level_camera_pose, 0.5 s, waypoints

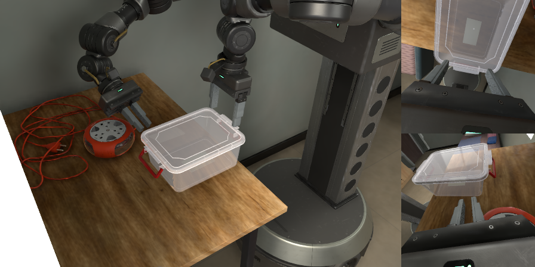R -155 651 854, 65 50 -57, -66 0 -75, 16. L 60 595 831, -9 99 -6, -56 0 83, 86. Camera 719, 0 62 78, 100 0 0
R461663463565550443434500425016 L515649458491599494444500583086

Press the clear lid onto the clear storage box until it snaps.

L496652445
